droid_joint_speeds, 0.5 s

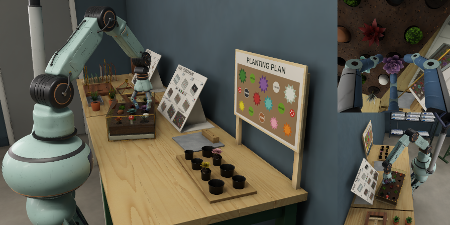R joints -41 40 91 -4 45 58, 419 365 104, 0 1 -100, 97 -26 0, 53, tips 0 -35 146, 30 17 145, -30 17 146. Torso joints 317. Base. Camera 60 -1293 626, 27 91 -32, 95 -30 -4

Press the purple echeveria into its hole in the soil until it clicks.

[0.00, 0.00, 0.00, 0.00, 0.00, 0.00, 0.61, 0.000, -0.031, 0.008, 0.039, 0.021, 0.013, -0.038, 0.021, 0.013, 0.001, 0.000, 0.000, 0.000]
